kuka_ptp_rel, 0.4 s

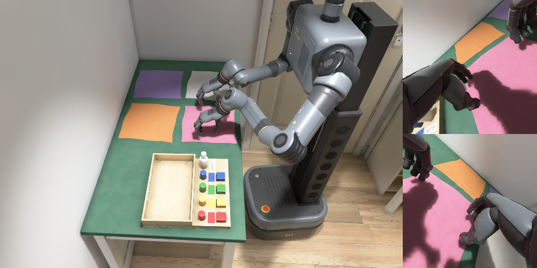R joints -10 17 -34 121 -16 -75 44, 455 -141 57, 1 1 -100, 99 -14 0, 54, tips 17 11 123, 27 82 124, 6 82 124, -16 82 121. L joints 40 45 -80 116 9 -71 85, 479 30 51, -1 0 -100, -99 13 1, 54, tips 17 -12 124, 27 -82 125, 6 -82 124, -16 -82 121. Torso joints 715. Base. Camera 602 1020 1051, -6 -69 -72, -100 9 0

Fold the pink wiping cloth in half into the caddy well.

R: PTP_REL {A1 -0.02, A2 0.05, A3 -0.05, A4 -0.23, A5 -0.02, A6 0.23, A7 0.13}
R: GRIP(54.5)
L: PTP_REL {A1 0.07, A2 0.01, A3 -0.25, A4 -0.14, A5 -0.09, A6 0.18, A7 0.21}
L: GRIP(53.6)
